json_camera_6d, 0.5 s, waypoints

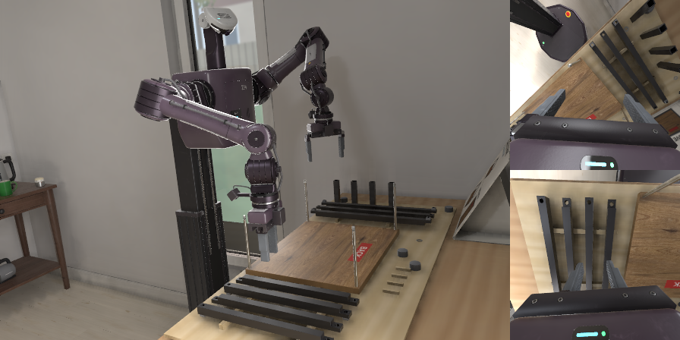R 35 203 1061, 9 97 21, 41 -23 88, 43. L 252 -50 1533, 9 97 21, 97 -14 22, 110. Base. Camera 564, -9 -97 -21
{"right": {"position": [0.035, 0.203, 1.061], "rotation": [-0.909, -0.004, 0.417, 0.407, -0.228, 0.884], "gripper": 0.043}, "left": {"position": [0.252, -0.050, 1.533], "rotation": [-0.238, -0.179, 0.955, 0.967, -0.136, 0.216], "gripper": 0.110}, "base": [0.000, 0.000, 0.000]}

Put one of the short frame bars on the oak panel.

{"right": {"position": [0.036, 0.293, 0.997], "rotation": [-0.853, -0.026, 0.521, 0.513, -0.224, 0.829], "gripper": 0.043}, "left": {"position": [0.252, -0.050, 1.533], "rotation": [-0.238, -0.180, 0.954, 0.967, -0.136, 0.215], "gripper": 0.110}, "base": [0.000, 0.000, 0.000]}
